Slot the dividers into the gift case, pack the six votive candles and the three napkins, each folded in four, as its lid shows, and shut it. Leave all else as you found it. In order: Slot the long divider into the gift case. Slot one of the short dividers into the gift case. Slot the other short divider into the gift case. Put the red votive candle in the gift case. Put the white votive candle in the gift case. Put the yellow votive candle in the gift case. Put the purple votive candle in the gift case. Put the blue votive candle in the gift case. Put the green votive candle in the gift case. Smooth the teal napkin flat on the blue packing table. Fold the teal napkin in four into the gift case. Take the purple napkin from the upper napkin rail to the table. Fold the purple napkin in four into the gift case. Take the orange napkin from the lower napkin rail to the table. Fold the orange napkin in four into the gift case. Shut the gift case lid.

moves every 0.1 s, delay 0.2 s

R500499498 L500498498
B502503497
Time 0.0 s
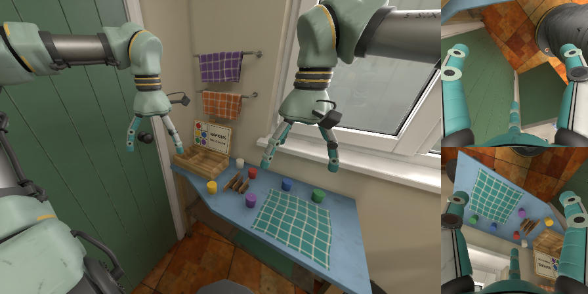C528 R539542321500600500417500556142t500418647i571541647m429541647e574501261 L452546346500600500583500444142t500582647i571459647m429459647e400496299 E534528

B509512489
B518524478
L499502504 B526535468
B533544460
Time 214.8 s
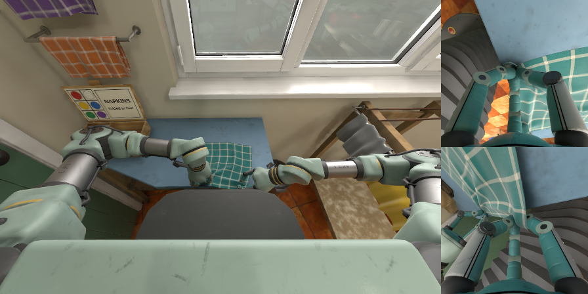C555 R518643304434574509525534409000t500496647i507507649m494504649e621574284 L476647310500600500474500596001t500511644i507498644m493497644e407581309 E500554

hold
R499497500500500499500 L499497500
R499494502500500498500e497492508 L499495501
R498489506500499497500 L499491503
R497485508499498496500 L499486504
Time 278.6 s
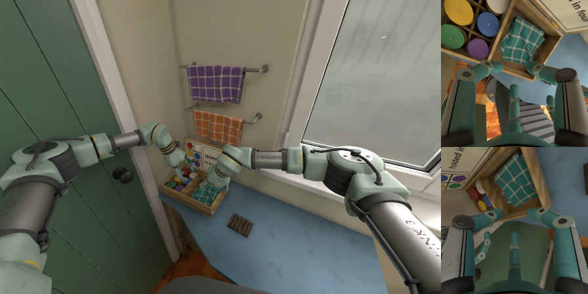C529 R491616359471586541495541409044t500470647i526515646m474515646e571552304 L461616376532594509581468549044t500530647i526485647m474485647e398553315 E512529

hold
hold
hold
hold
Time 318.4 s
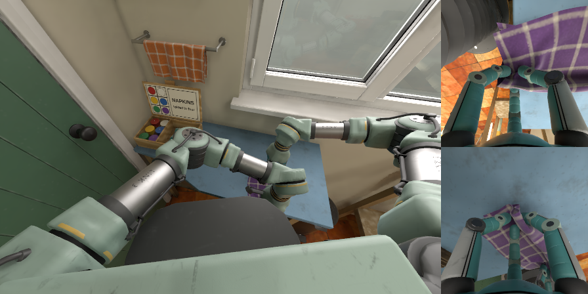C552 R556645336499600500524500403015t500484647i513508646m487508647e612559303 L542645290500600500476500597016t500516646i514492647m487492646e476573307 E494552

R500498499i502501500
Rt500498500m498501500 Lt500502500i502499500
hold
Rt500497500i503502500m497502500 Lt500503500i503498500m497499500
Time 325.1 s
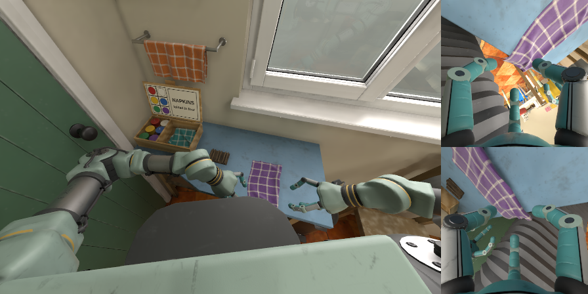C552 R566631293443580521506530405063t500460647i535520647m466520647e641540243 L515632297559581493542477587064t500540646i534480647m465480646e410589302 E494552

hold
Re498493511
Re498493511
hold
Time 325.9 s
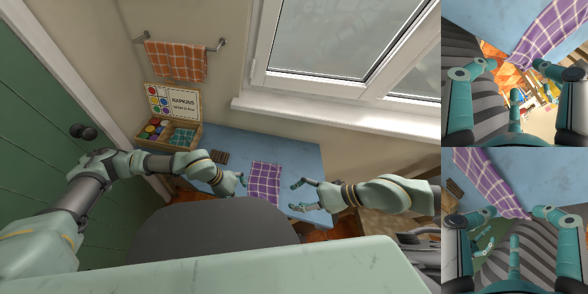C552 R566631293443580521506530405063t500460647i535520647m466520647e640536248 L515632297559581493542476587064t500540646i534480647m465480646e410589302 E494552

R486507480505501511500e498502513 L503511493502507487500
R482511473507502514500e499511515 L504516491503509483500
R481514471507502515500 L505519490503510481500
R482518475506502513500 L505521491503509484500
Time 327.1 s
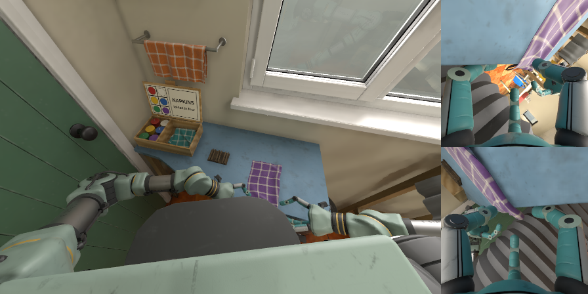C552 R557645283428562530496539408062t500461647i534520647m466520647e640553249 L520647293576563486546461580064t500540646i534480647m465480646e406603289 E494552

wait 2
R499498498
hold
R497498499 L502499499t500499500
R493499501 L507499498
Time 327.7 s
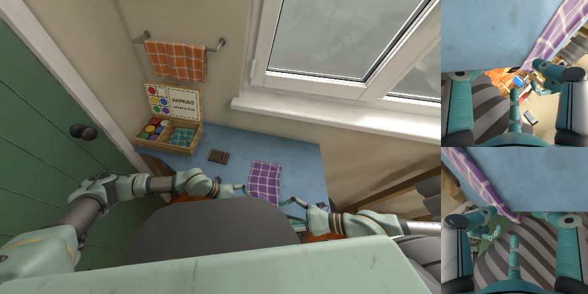C552 R557647283428563530496539408062t500461647i534520647m466520647e640556248 L520649293577563487546461580064t500540646i534480647m465480646e406603289 E494552

R490499503i500499500m501499500 L511500498t500498500i497502499m503501500
R488499504 L514500497t500495499i492505498m508504499
R485499503500499500500e499519487 L514500498t500498500i497502500m503501500
R484498503e498525475 L514499497t500501500i502499500m499499500
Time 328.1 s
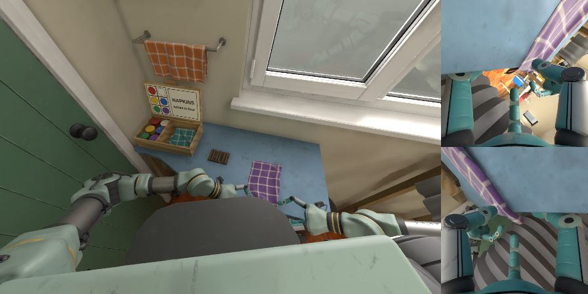C552 R555647284428563529496539408062t500461647i534520647m466520647e640557248 L523649293577563487546461580060t500538646i533481646m467481646e408604289 E494552

R486499503t500502499i497499499m503498499e497531462 L514499497t500501501i503498501m498499501
R486499503t500506499i493496498m508496498e493536459 L516499495
R485499504t500501500i499500500m501500500e492536463 L517500494i499500500m501501500
R485498504501501499500t500504500i494497499m506497499e490532475 L516500494t500494499i492505498m508505498
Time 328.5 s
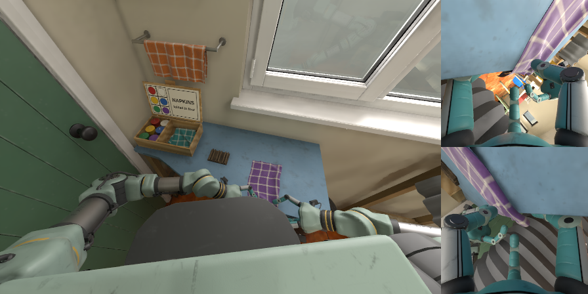C552 R550647285427563529497539408056t500463646i531518646m470517646e639566239 L528649292577563487546461580058t500537647i532481647m468481647e413606290 E494552

R487498504t500500501i500500501m500500501e492525483 L513499495t500495500i496502500m504503500
R492497503t500502500i498499500m503498500e495514492 Lt500497500i498501500m503502500
Rt500507499i492495498m508495498 L503497499t500493498i493504498m507504498
R498497500500500500500t500505500i497498500m502498500 L500497499t500499500i500500501m501500500
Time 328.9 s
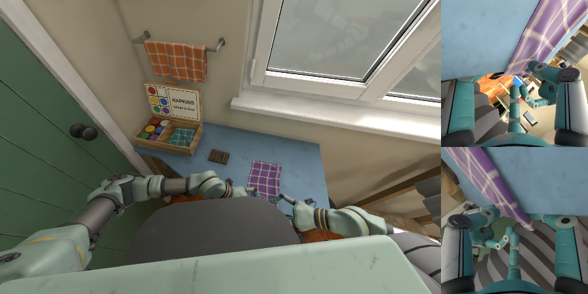C552 R546647287428563530496539408050t500466646i529517646m472516646e636575231 L532649291577563487546461580048t500533647i528484646m473484646e418608291 E494552

R499497499t500504501i498498501m502499501 L499496499t500496499i495503499m505503499
R500497498i501501501m498501501 L498496499t500501501i501499501m499499501
R501498498t500504499i494497499m506497499 L497497500t500497501i497502501m502501501
R502499498t500502500i499500500m501499500 L497497500t500497501m502501501
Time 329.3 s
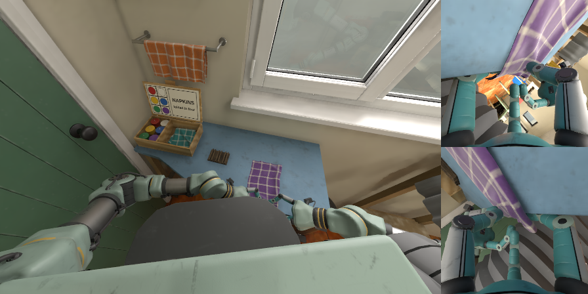C552 R546647287428563530496539408041t500471647i525514646m476514646e636575231 L533649291577563487546461580040t500529646i524486646m477487645e418607291 E494552

R502500498t500505500i497498501m504498501 L497497500t500496500i497502500
R502500498i498498501m503498501 L497497500t500495500i495503500m504502500
R501500498t500505500i497498500m504498500 L497497500t500495500m504503500
R501500498t500505500i495497500m504498500 L497497499t500495500i496503500m504503500
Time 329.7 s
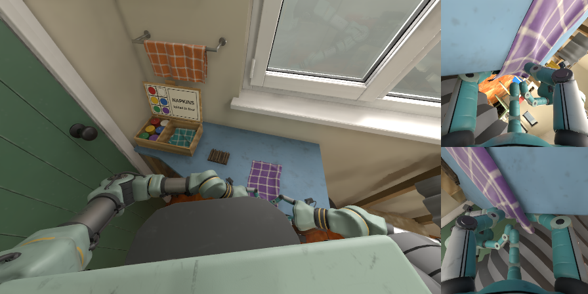C552 R547647287428563530496539408032t500476647i522513647m480512647e637574232 L532648291577563487546461580033t500525647i521487647m479488646e417607291 E494552

R502500498t500505500m505497500 L497497499t500495500i495503500m504503500
Rt500505500i496498500 L496498499t500495500i495503500m504502500
R502499498t500505500i495497500m505497500 Lt500495500i495503500m504502500
R501499498t500504500i495497500 L496499500t500495500i496503500m504502500
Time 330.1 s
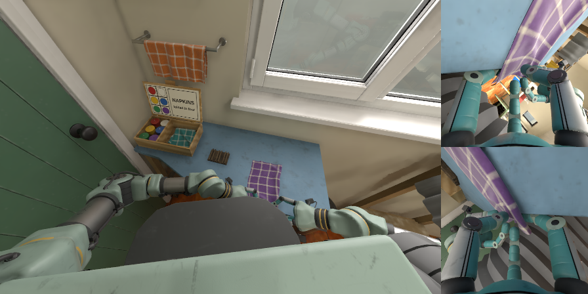C552 R548647286428563530496539408021t500482647i517510647m485509647e637573233 L531648291577563487546461580021t500518647i516491647m484491647e416607291 E494552

R502499498t500505500i495497500m505497500 Lt500496498i494504497m505503497
R502499498t500504500i495497500 L496499500t500498500i498501500m502501500
R502499498t500504498i494497497m506496497 Lt500496500i496502500m503502500
R501499498t500510495i487493493m513492492 L496499500t500497501m502501501
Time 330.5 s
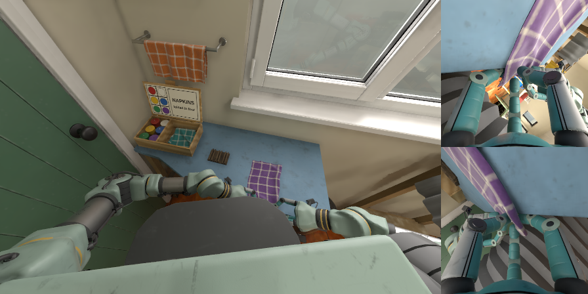C552 R548647286428563530496539408010t500487647i512507647m489506647e637572233 L530648291577563487546461580010t500513646i511494646m488493645e416606291 E494552

R501499498t500515492i482490488m519489487 Lt500496500i496503500m503502500
Ri482490488m518490488 L497499499t500495500i496503500m504502500
R501498498t500514492 Lt500495500i495503500m504502500
L498499499t500494500i494504499m505502500
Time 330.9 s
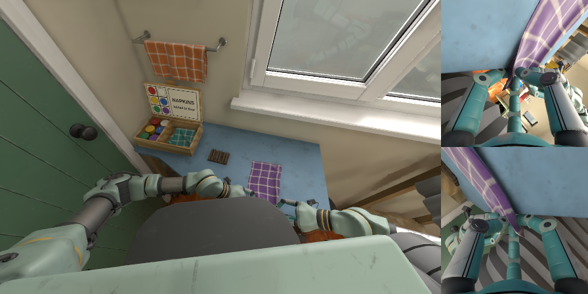C552 R549648286428563530496539408001t500491645i508505645m493503645e638570234 L529648292577563487546461580004t500509647i508495648m490495647e415606291 E494552

Lt500493499i493505498m506503499
Lt500497498i496503497m506503499
Li496503497m507503499
Lm508503498
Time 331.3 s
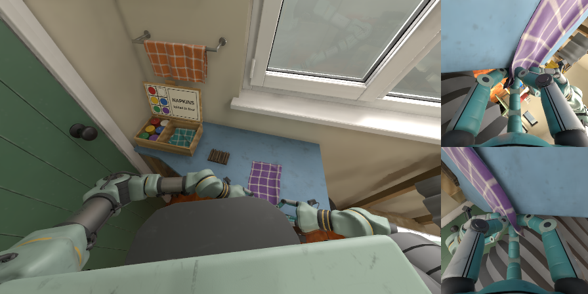C552 R549647286428563530496539408001t500491645i508505645m493503645e638570235 L529648292577563487546461580002t500508649i508494650m492496648e415606291 E494552

Lt500489495i486509492m510505493
Lt500483492i478513486m517509487
Lt500480489i473516481m522512482
hold
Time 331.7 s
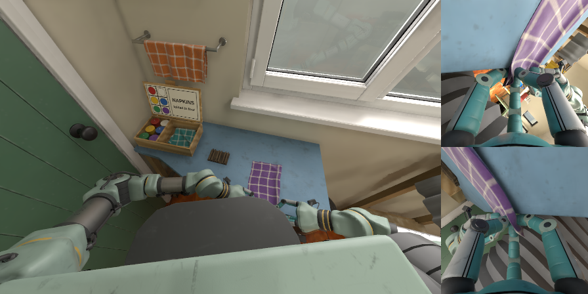C552 R549647286428563530496539408001t500491645i508505645m493503645e638569235 L529648292577563487546461580000t500507647i509494649m494498648e414606291 E494552

L499499499t500481489m522511484
hold
R499499499e501498505
Re502494512
Re502492516
Re502490519
hold
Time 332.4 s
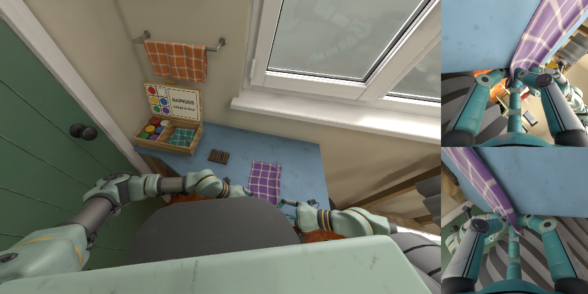C552 R549648286428563530496539408001t500491645i508505645m493503645e638568237 L529648292577563487546461580000t500506647i508494649m494498647e414606291 E494552

Re501493514
R499497499 L499498499
R500494500499500500500 L500496501499501501500
R500490502498500499500 L500491503
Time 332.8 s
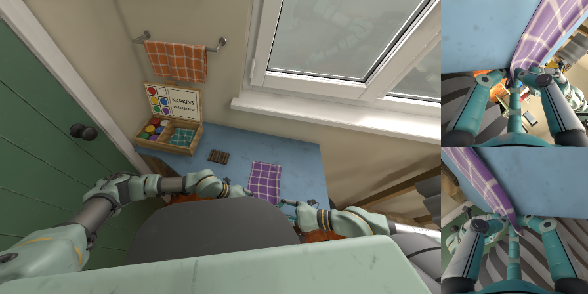C552 R549648286428563530496539408001t500491645i508505645m493503645e639566241 L529648292577563487546461580000t500506647i508494649m494498647e414606291 E494552

R501484506497499498500 L501485507498501503500
R502478510496498497500 L502478510498501504500
R504472514495498497500 L503472513497502506500i475516482m521511484
R504466517495498496500 L504467517498502507500t500483490i477515484m519510486
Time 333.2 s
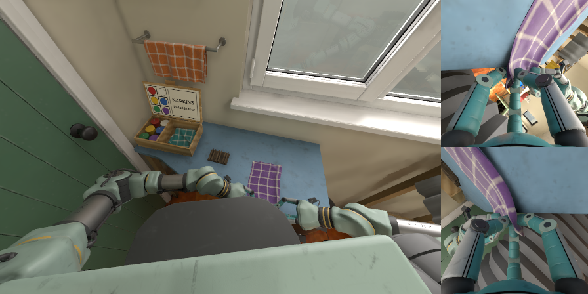C552 R550645287428564528497537407001t500491645i508505645m493503645e639564243 L530645293575564485547463580000t500506647i508494649m494498647e415605292 E494552

R505462519494498495500 L505462520498502508500m520510486
R505458522495498494500e500464516 L506458523499502509500t500482490i476516483m521510485e512475522
R505454525496498492500e499468511 L506454526501503510500t500481489i474517481m522511484e522451534
R505451528497498491500e499474507 L507451529503503510500e524443535
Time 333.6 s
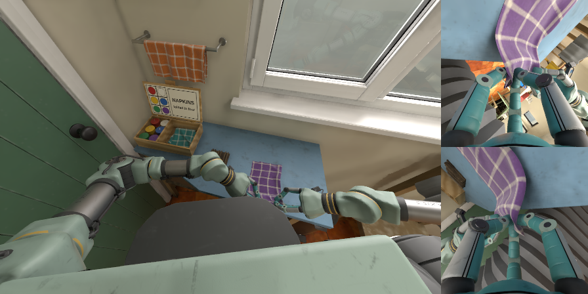C552 R551636293431569523501532405001t500491645i508505645m493503645e640554250 L531636298570569482551468580000t500506647i508493649m494498647e419597300 E494552

R505448531498497490500e498484505 L508449533504503511500
R504448533498497489500e501500504 L507448533505502512500
R503448532499497489500e499524502 L505448532505502512500e519454519
R501448530499498490500e497548506 L503448530506501512500e525439519
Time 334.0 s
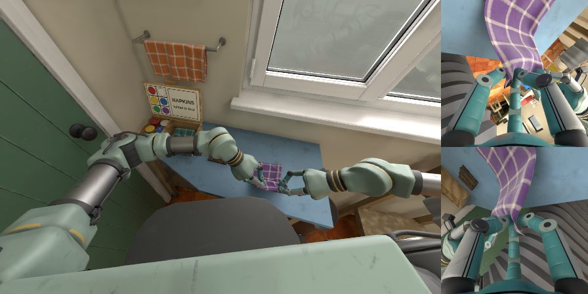C552 R553619303438576518507528404001t500491645i508505645m493503645e640544253 L534620309561577482557473577000t500506648i508494649m494498647e428577312 E494552

R498448528500498491500e492561517 L499449527505501511500
R494448525501498491500 L496449525506501511500
R489447523501497491500 L490448522506501510500
R484446521502496491500 L486446520507500510500
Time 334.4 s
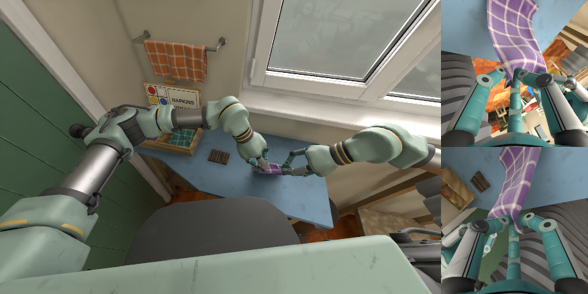C552 R553604313446582516512527404001t500491645i508505645m493503645e638559257 L534605318551585486561476575000t500506648i508494649m494498647e434559317 E494552

R479447520502496492500 L480447519507500509500
R474449520502496493500 L475449519507500509500
R468454520502497494500 L468455519506499508500
R462461521502497495500 L462461520506499507500
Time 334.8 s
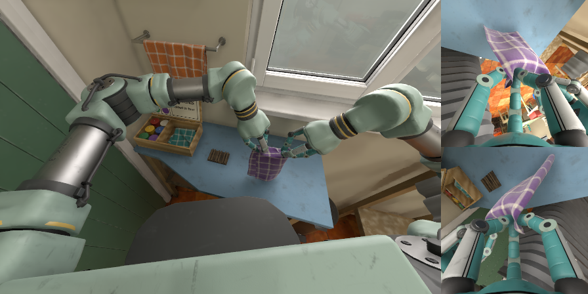C552 R549590319451586516517527405001t500491645i508505645m493503645e632567270 L531591323543590491564476573000t500506648i508494649m494498647e436545318 E494552

R456469522503498496500 L455469521505499505500
R450476523 L448475522504498504500
R446480523503499498500 L444480523503498503500
R444482523 L442483523503498503500
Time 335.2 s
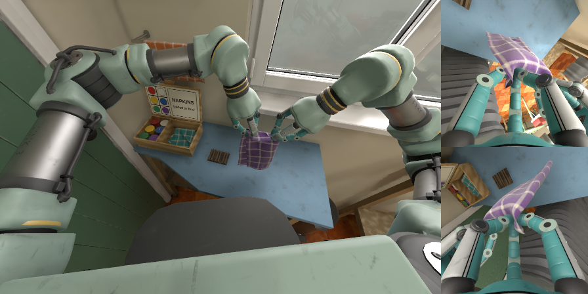C552 R538579326455588517521529407001t500491645i508505645m493503645e620565292 L520579330537593497565476573000t500506648i508494649m494498647e431533316 E494552

R443483523502500499500 L441484523503498502500
R443484523502500499500 L441484523503498502500
R443485523503500500500 L441485523503498502500
R443486523 L441486523503499502500
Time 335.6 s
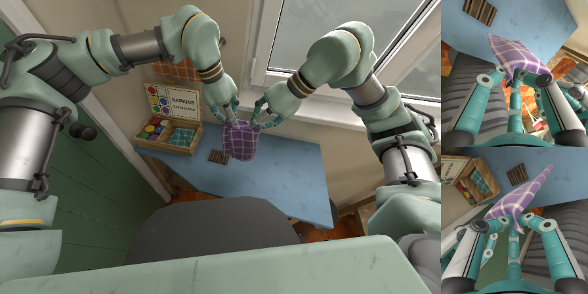C552 R521573333456588518522530407001t500491645i509505645m493503645e605561308 L503574337535594501564475573000t500506648i508494649m494499647e419528313 E494552

R443488523503500500500 L440488523503499502500
R442491523e443490526 L440491523503499502500
R441494522502501499500 L439494523
R441497522 L438497523502500501500
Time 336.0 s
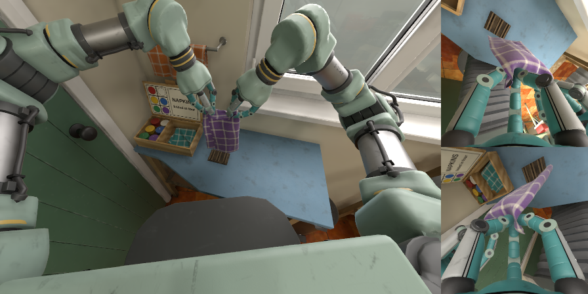C552 R502569342456588520523533408001t500491645i509505645m493503645e585555321 L484569345534594504563474573000t500506648i508494649m494499647e404524307 E494552

R441499522502501500500 L438498523502500501500
R441500522502501500500 L438499522
R441501521502501500500 L438500522502500500500
R442500521502502500500 L438500523502501500500
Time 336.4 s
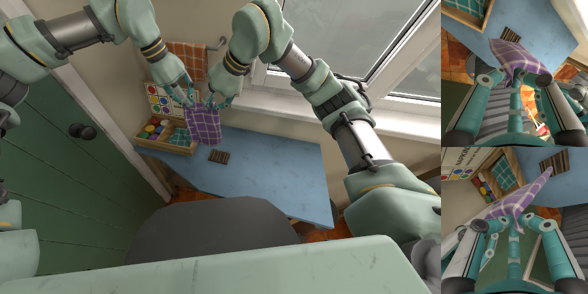C552 R486568348457588522523534409001t500491645i508505645m493503645e572553326 L468568352533594506563473573000t500506648i508494649m494499647e397524303 E494552

R442500521502502500500 L439500523503501500500
R442501522502502500500 L439500523
R446501520e448488499 L443500521e492502495
R451501519502501500500 L448500519502500501500e494502497
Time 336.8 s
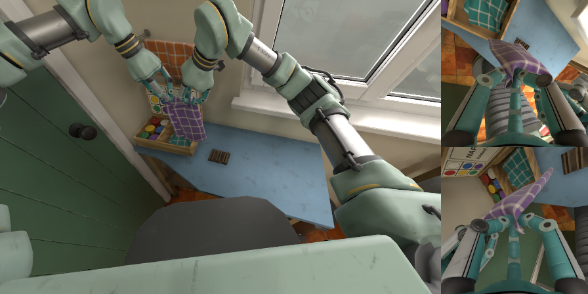C552 R468567355458588524521535409001t500491645i508505645m493503645e555550328 L450568359534594507563471572000t500506648i508494649m494499647e390525298 E494552

R462500515502501500500 L458500515e497501499
R473500511 L469500511
R484500506 L481500506
hold
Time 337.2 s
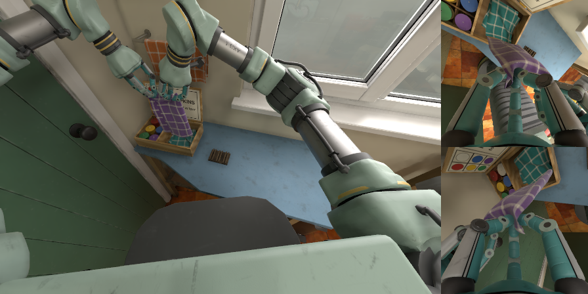C552 R453568360459588525521536409001t500491645i509505645m493503645e540546328 L435569365534594508564470571000t500506648i508494649m494499647e388525296 E494552

hold
hold
R502501500
hold
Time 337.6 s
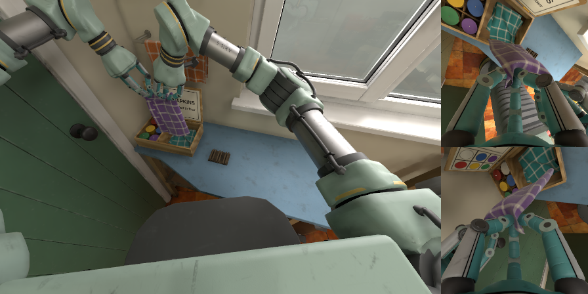C552 R449568362459587526521537409001t500491645i509505645m493503645e536545327 L432569366534594508564470571000t500506648i508494649m494499647e387525296 E494552

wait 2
L499500499
R502504498500501500500 L499502499
R502507497500502500500 L498505498501501501500
R501512495500503500500 L498511497501502501500
R500517493500504500500e503510500 L497516495501504501500
R499523491500505500500e503512500 L496522494501505501500
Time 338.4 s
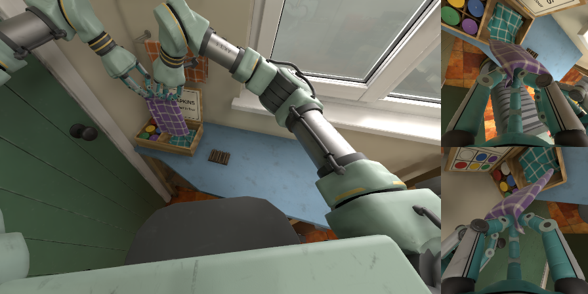C552 R449569361459587527520537409001t500491645i509505645m493503645e535546327 L431570366534594509564470571000t500506648i508494649m493499647e386526295 E494552

R498528490500506500500e503512500 L496526493500505501500
R498531490499506500500e502512500 L496529493500505501500
R499532491499505501500e503515500 L496530494500504501500
R500534493499504501500e504521499 L497532495501503501500
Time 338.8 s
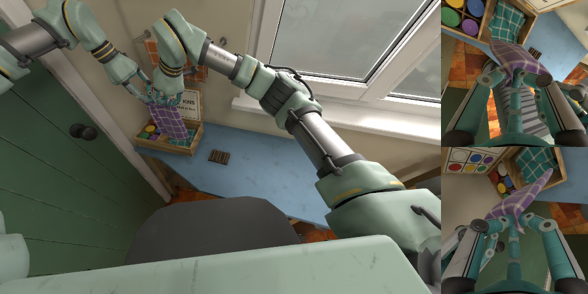C552 R448574359460587529516537409001t500491645i509505645m493503645e536548327 L430575365534594508567470568000t500506648i508494649m493499647e385529295 E494552

R501534495 L498532497501502501500
R503534499500501500500 L499533500
R504533503e503519499 L500532503501500501500
R505531508501500499500e505514499 L501530508502499500500
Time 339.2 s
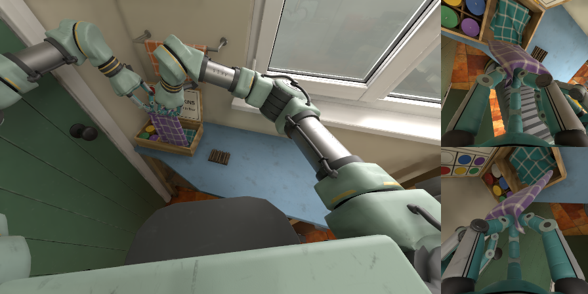C552 R447584358461587530511537408001t500491645i509505645m494503645e537553327 L430585363534594506570470565000t500506648i508494649m493499647e383534294 E494552

R506530512502499499500e505513499 L502528512503498500500
R507527516 L503526516504497500500
R508526519503499499500 L504525518504497500500
R509526521503499499500 L505525519504497500500
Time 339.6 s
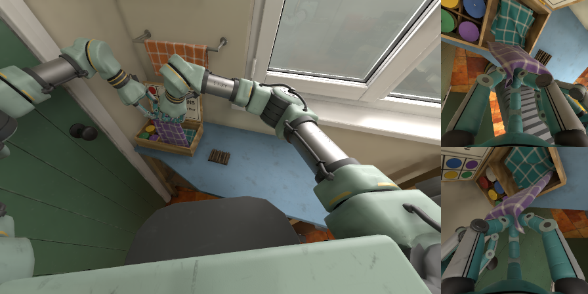C552 R448593360461587531512538408001t500491645i509505645m494503645e538557327 L430594365535594507570469565000t500506648i508494649m493499647e383539295 E494552

R509526522504499499500 L505524520505497500500
R509526522504499499500 L505524521505497500500
R509525522504499498500 L505524521505497500500
R509525522504499498500 L505524521505497500500
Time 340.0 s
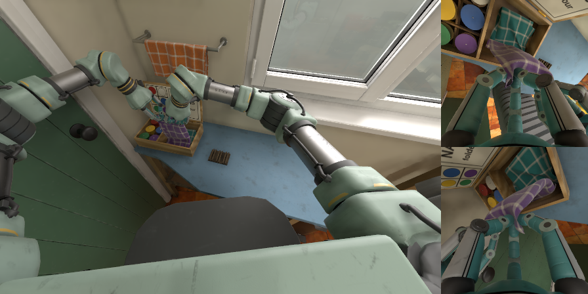C552 R449602367462586534514541410001t500491645i509505645m494502645e539562326 L432602372535593512567466566000t500506648i508494649m493499647e387546299 E494552

R509525522504499498500 L505524521505497500500
R509526522504499499500 L505524521505497499500
R509526522504500499500 L505523521505497499500
R509525522504500499500 L505524520505497499500
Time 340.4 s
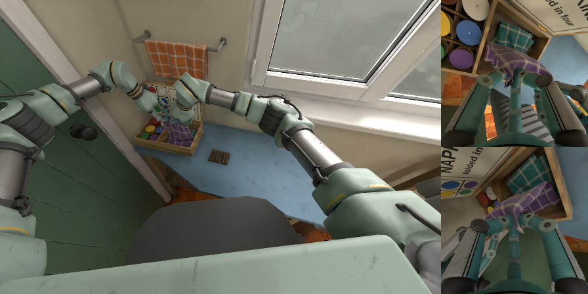C552 R451609374463585537516545412001t500491645i509505645m493502645e538566325 L433610379536592517565462566000t500506648i508494649m493499647e391551302 E494552

R509525521504499499500 L505523520505497500500
R509523519503499499500 L504522518505497500500
R508521517503499499500 L504518516504497500500
R507516513 L502514512504497500500
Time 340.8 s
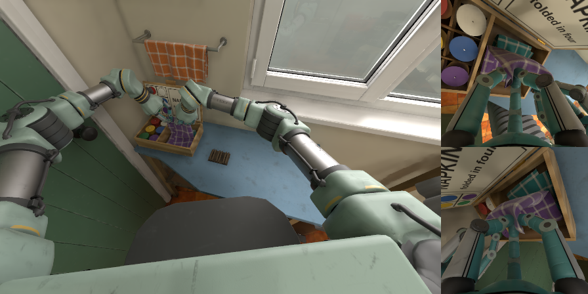C552 R453616381464584540517548414001t500491645i509505645m494502645e537569324 L435617386537590522562458566000t500506648i508494649m494499647e397556304 E494552

R506513508502500499500 L502510509
R505508504
L500503501
hold
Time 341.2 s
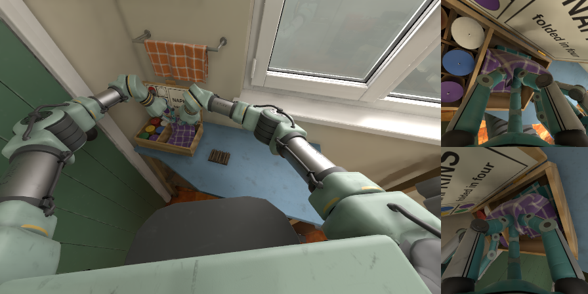C552 R454621386464584541518550415001t500491645i509505645m493502645e535571323 L436621390537589526560456566000t500506648i508494649m494499647e400559306 E494552

hold
R503502497 L499500497500500501500
R503503496499500499500 L499501496499500502500
R502504493497500498500 L498502493498500503500
R502504490496500497500 L498503491497500503500
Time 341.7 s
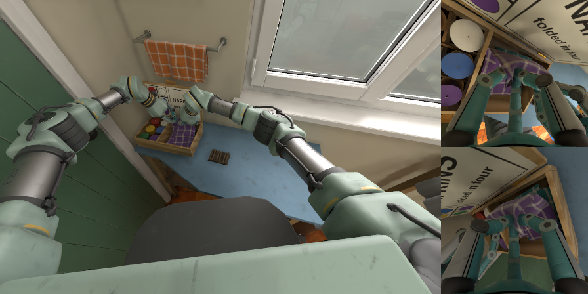C552 R454622386464583542518550415001t500491645i509505645m494502645e535571323 L436622391537589527560455566000t500506648i508494649m494499647e400559306 E494552

R502505487494500496500 L498504488496500504500
R502506485493500495500 L498505485496500504500
R502507484492500494500 L498506483495500505500
R501509483492500494500 L497507483494500505500
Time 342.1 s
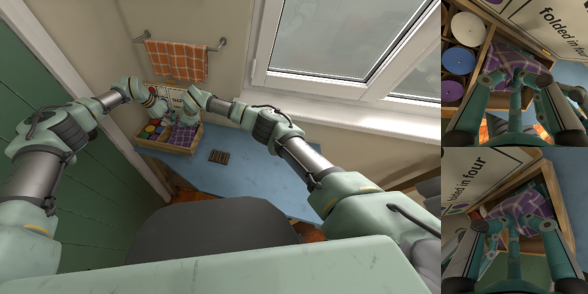C552 R454623383467587538520545413001t500491645i509505646m493502645e533570323 L436623388534591523562460568000t500506648i508494649m493499647e399559306 E494552

R501510483492500494500 L497509483494501505500
R501511483491500494500 L497510483494501505500
R501512484491500495500 L497512483494501505500
R501513484491500495500 L497513483493500506500
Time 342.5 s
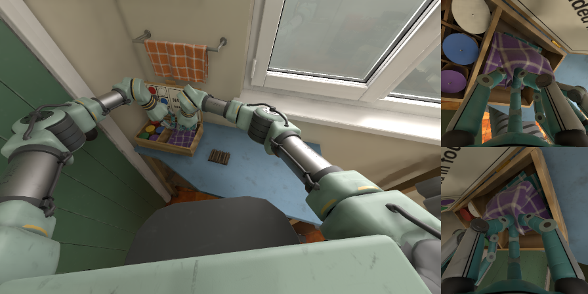C552 R453625378473591530523537410001t500491645i509505646m493502645e530569323 L436626383530594517564467569000t500506648i508494649m493499647e399558305 E494552

R501514484491500496500 L497514484493500506500
R502515484491500496500 L498514484493500506500
R502514485492500496500 L498513486494501505500
R502512487493499496500 L498511487495501504500
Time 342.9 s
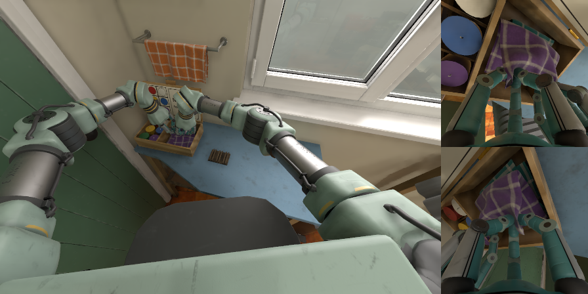C552 R452629374477595521524527407001t500491645i509505646m493502645e525568322 L435630378526596510566475571000t500506648i507494649m493499647e400559306 E494552

R503509489495500497500 L498509490496500503500
R503507492496500498500 L498506492497500503500
L498504495
hold
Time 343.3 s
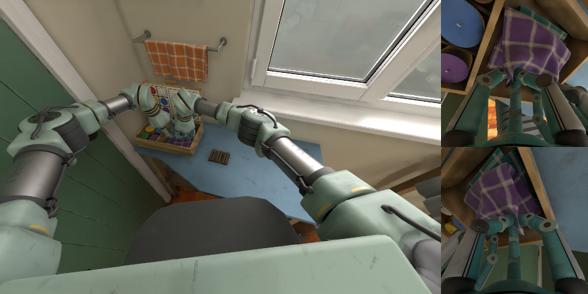C552 R452632371479597516526521406001t500491645i509505646m493502645e522569321 L435633375523597505567480572000t500506648i507494649m493499647e400559306 E494552

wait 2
Rt500513493i483490489m516492490 Li475516481
Rt500510495i486492491m513494492 Lt500486492i481513486m517507489
Rt500509496i488493493m511495494 Lt500496496i492506493m506501495
Rt500507497i490494494m509496495 Lt500503499i501502497m499496499
Rt500506497i492495495m508497496 Lt500504499i502501498m498495500
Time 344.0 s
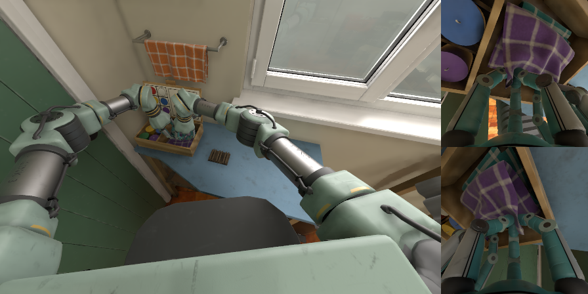C552 R452633370480597514526519405002t500491646i509505646m493502645e521569321 L435634375522597504567482572000t500507648i508494649m493499647e401559306 E494552

Rt500505498i493496496m506498497 Li502501498
Rt500504498i495497497m505499498 Lt500504499i503500498m498494500
Rt500502499i496498498m503500499 Lt500504500m498494500
Rt500498500i500500499m499502500 Lt500502500m498496500
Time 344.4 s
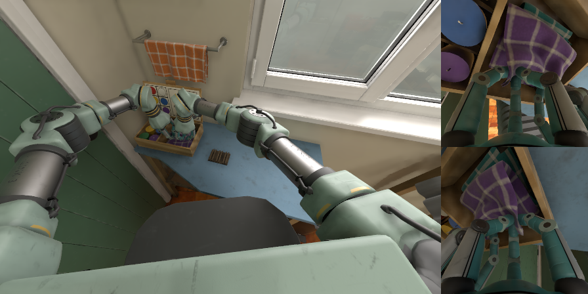C552 R452633370480597514526519405002t500491646i509505646m493502645e522569321 L434634375522598504567482572007t500511647i511494647m490496647e401559306 E494552

Rt500496500i502501500m496504501 Li500500501m499500500
Rt500496501i503501501m495504502 Lt500498499i498501499m503504498
Lt500494497i493504496m509507495
Rt500497501i503502501m496503501 Lt500492497i491505495m510507495
